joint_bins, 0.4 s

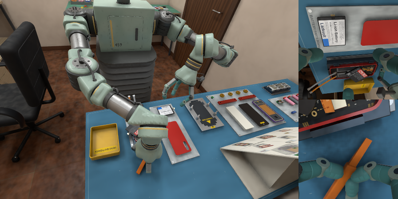R joints 83 -2 -94 44 118 -98 29, 619 2 799, 0 0 -100, 68 74 0, 8, tips 0 -15 129, 6 9 131, -5 9 130. L joints 69 50 -55 127 -129 111 69, 426 166 931, 14 -34 -93, 84 54 -7, 78, tips 0 47 147, 41 -24 147, -40 -23 147. Torso joints 296. Base. Camera 806 -85 1345, -66 24 -71, 25 96 9

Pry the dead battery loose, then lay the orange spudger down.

129 128 128 128 129 127 129 19 128 109 142 148 143 152 109 144 152 128 128 128 128 128 128 128 139 128 128 128 128 128 128 128 128 128 128 128 128 128
